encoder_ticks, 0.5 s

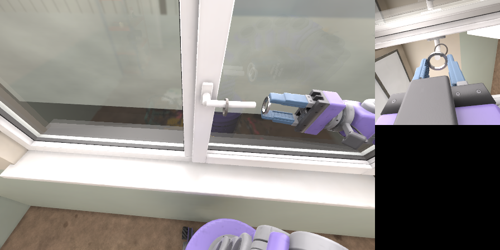R joints 31 2 28 24 30 35 -10, 344 -37 637, 16 99 0, 0 0 -100, 42. Torso joints 212. Base. Head 5 48. Camera 50 144 879, 66 6 -74, 9 -100 0
2396,2068,2366,2325,2393,2446,1935,42,212,0,0,2048,2105,2595

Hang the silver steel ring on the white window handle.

2389,2049,2374,2359,2393,2404,1925,32,212,0,0,2048,2105,2595
